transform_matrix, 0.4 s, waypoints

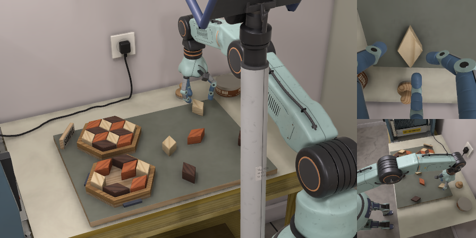R 673 93 78, -1 -1 -100, 39 92 -1, 55, tips 0 -56 147, 21 12 146, -22 13 146. Base. Camera -928 630 1111, 80 -24 -55, -30 -96 -1
matrix: -0.923 0.385 -0.013 0.673 0.385 0.923 -0.005 0.093 0.010 -0.010 -1.000 0.078; gripper: 0.055; thumb: 0.000 -0.056 0.147; index: 0.021 0.012 0.146; middle: -0.022 0.013 0.146
base: 0.000 0.000 0.000

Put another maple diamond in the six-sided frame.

matrix: -0.923 0.385 -0.005 0.674 0.385 0.923 -0.002 0.094 0.004 -0.004 -1.000 0.059; gripper: 0.040; thumb: 0.000 -0.043 0.147; index: 0.017 0.010 0.146; middle: -0.019 0.011 0.146
